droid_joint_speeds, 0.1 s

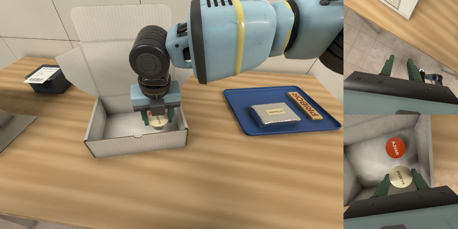R joints 145 15 -108 94 101 -75 77, 536 -30 875, 15 -1 -99, -2 -100 1, 56. L joints 146 109 -82 136 97 -96 26, 332 462 948, 35 -2 -94, -1 -100 1, 36. Torso joints 298. Base. Head -10 45. Camera 227 -14 1201, 70 -12 -71, -17 -98 0

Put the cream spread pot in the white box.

[-0.21, -0.02, -0.11, 0.02, -0.24, 0.16, 0.10, 0.54, 0.02, -0.02, 0.03, -0.01, 0.03, -0.03, 0.01, 0.67, -0.012, 0.000, 0.000, 0.00, 0.00, 0.00]
